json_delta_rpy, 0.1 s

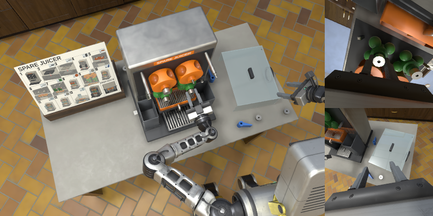R 480 -213 336, 54 36 -76, 56 -83 0, 60. L 566 185 286, 99 13 1, -13 98 -18, 31. Base. Camera 133 408 1430, 32 -6 -95, -20 -98 0

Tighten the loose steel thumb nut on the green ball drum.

{"left": {"rotation": {"roll": 12.2, "pitch": 1.7, "yaw": 0.1}, "grip": 0.19}}
